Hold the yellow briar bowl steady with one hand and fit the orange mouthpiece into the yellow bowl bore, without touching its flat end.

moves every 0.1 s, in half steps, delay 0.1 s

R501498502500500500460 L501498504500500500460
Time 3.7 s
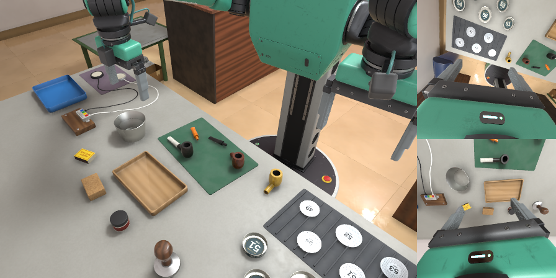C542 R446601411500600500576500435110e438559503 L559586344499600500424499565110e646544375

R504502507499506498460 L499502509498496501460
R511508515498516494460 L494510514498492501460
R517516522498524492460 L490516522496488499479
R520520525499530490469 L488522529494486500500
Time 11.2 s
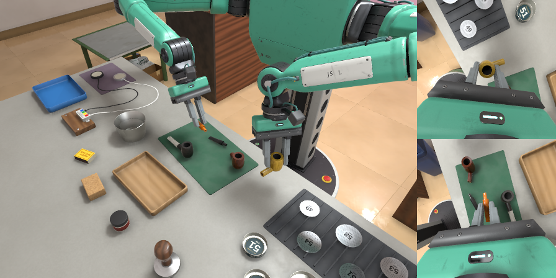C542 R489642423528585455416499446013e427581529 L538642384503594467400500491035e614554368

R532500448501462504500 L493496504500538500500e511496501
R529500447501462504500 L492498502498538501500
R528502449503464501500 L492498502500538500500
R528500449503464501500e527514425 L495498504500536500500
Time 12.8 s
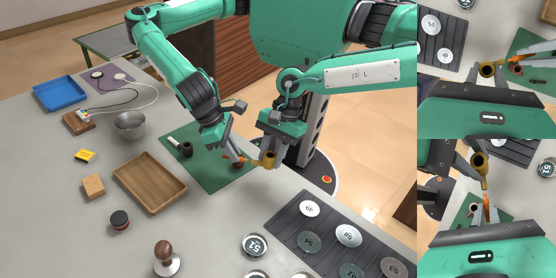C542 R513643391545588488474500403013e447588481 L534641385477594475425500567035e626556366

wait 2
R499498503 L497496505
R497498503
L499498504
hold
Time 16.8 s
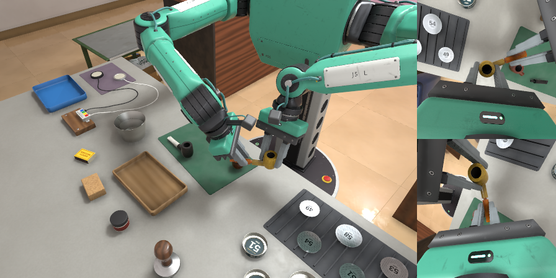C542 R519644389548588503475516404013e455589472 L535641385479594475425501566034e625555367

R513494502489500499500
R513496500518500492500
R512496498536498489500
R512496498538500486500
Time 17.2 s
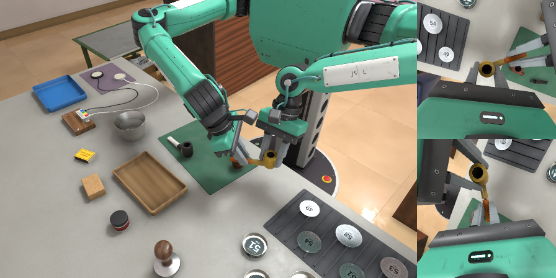C542 R519644389547588502476515404013e454587473 L535641385479594474425501566034e625555367

R513496500538500486500
R513494500532502490500
R511496501508500498500
R511496503478500503500
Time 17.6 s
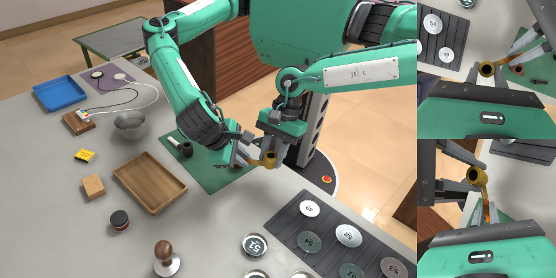C542 R519644389553582523477540411013e462591465 L535641385479594474425501566034e625555367

R509496503462500506500
R508494504460502506500 L492496507
R507496502460500506500
R507496502462500506500
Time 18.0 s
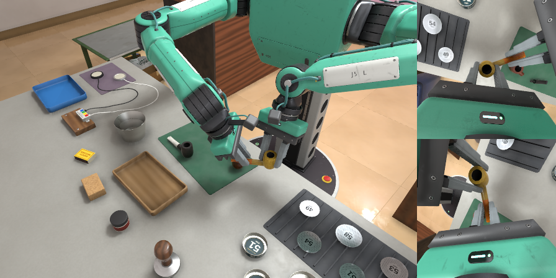C542 R519644389547588502475516404013e456588471 L534641385478594474425501566034e625555367

R509496503474500504500
hold
R509496501
hold
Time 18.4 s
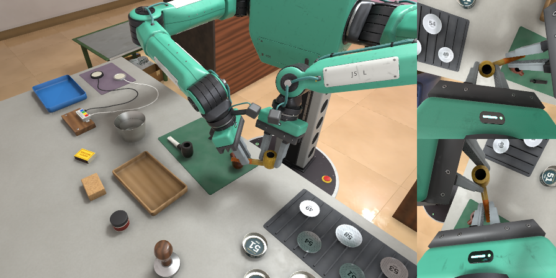C542 R520644389544589490475501403013e451586476 L535641385478594474425501566034e625555367

R507496502 L495498504
R503496503
R497496505 L495498504
R493498504
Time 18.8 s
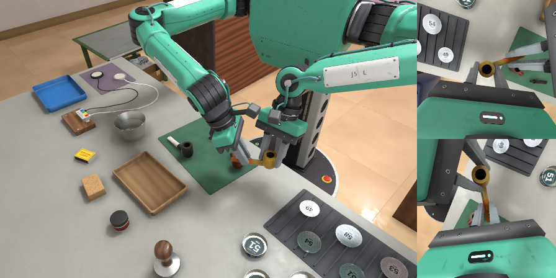C542 R519644389544589490475501403013e451587476 L534641385478594474425501566034e625555367

R491498505
R493498504
hold
hold
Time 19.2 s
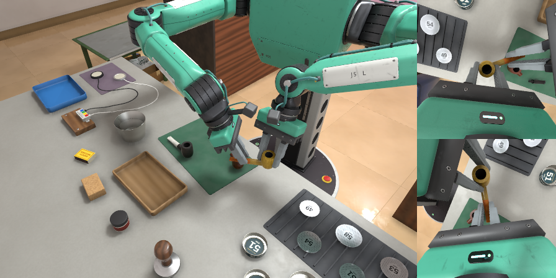C542 R518644389545588489476501403013e450587477 L533641385477594475425500567034e625556367

R497498503500500500527
hold
hold
hold
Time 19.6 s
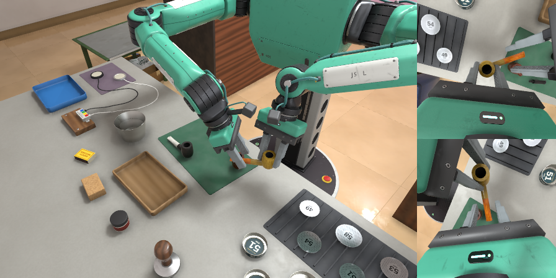C542 R518644390546588489476501403040e450587478 L534641385477594475425500566034e625556367

R493486504e498490501
R482464508e494478508 Le496498499
R466444511 L504498499496500501500
R452434515 L510498493493502504500
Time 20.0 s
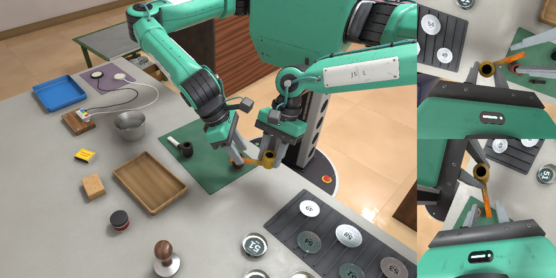C542 R516639390545589489476501403040e449585478 L534641385477594475425500566034e625555367

R444432515 L515502487489502505500
R442440516 L518518484487502506500
R448450514 L515536487489502505500
R455460512 L508552493
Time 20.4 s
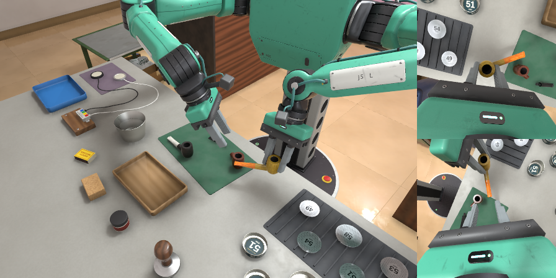C542 R504626393545588489476501403040e445579485 L537644382473591468426502567034e629557366

R471472509 L503554501e494552487
L499548504e494556487
R497496505 L501538502
L501526502
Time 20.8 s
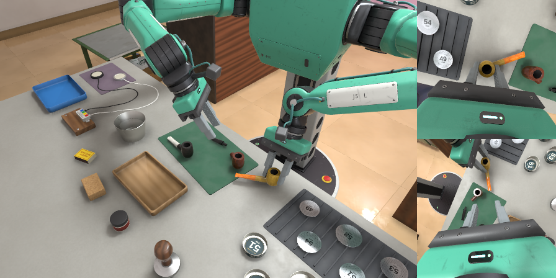C542 R499622394545588489476501403040e443578488 L537655381473590467426502567034e628567364

L501516504
hold
R501500502
L501502502
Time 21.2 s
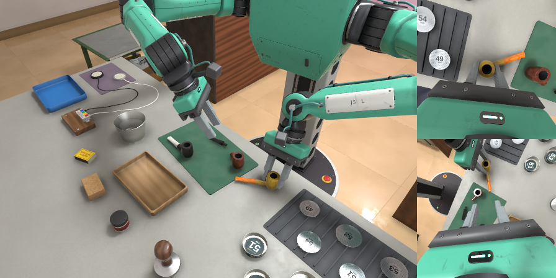C542 R499622395545588489476501403040e443577488 L537657381472590467426502567034e628569363

hold
L501502502500500500532
hold
hold
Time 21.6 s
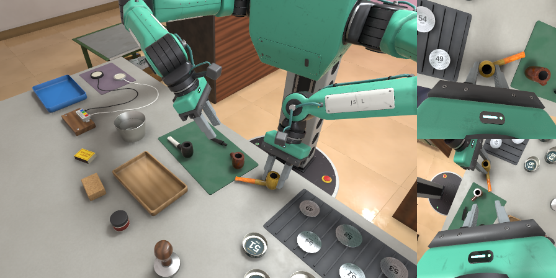C542 R499622394545588489476501403040e443577488 L537658381472590467426502567044e628569363

hold
hold
hold
L504484505
L508460512
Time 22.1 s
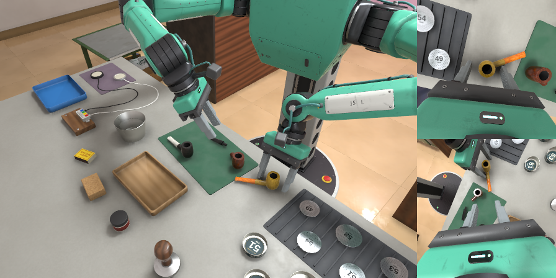C542 R499622394545588489476501403040e443577488 L537658381472590467426502567066e628570363

L514434519
L515416522e525454513
L515410522
L512412519
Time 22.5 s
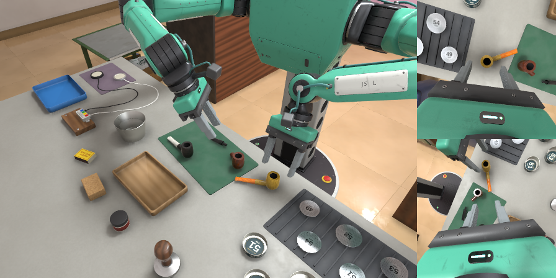C542 R499622394545588489476501403040e443577488 L540644385472590467426502568066e632564365

L509424514
L507440510
L505460509
L502480506
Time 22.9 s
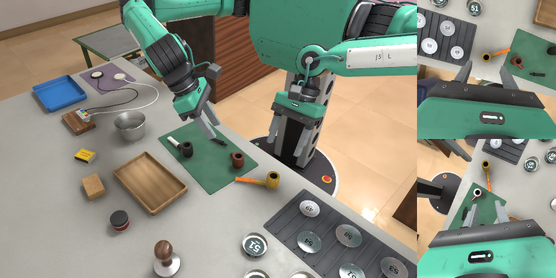C542 R499622394545588489476501403040e443577488 L542630387472590467426502568066e637557368

L501494502
hold
hold
hold
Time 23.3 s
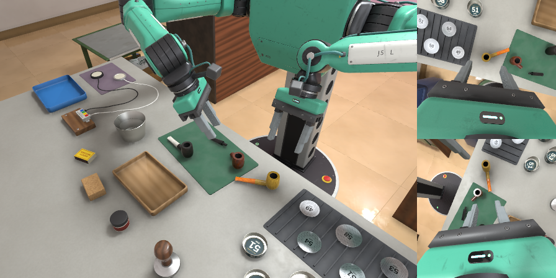C542 R499622394545588489476501403040e443577488 L543628387472590467426502568066e638556368

hold
hold
hold
hold
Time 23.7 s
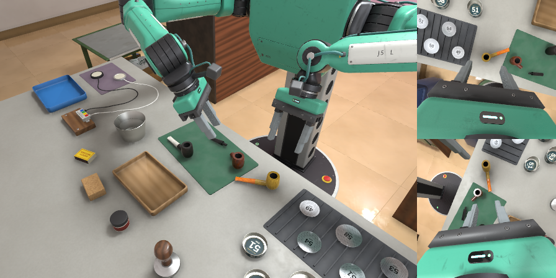C542 R499622394545588489476501403040e443577488 L543628387472590467426502568066e638556368

hold
hold
hold
hold
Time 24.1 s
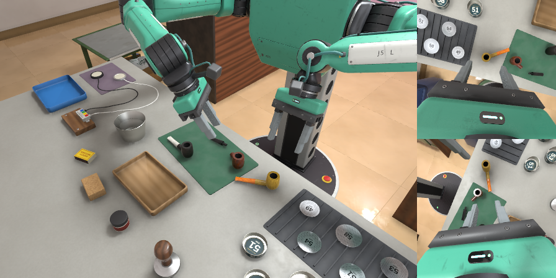C542 R499622394545588489476501403040e443577488 L543628387472590467426502568066e638556368

done
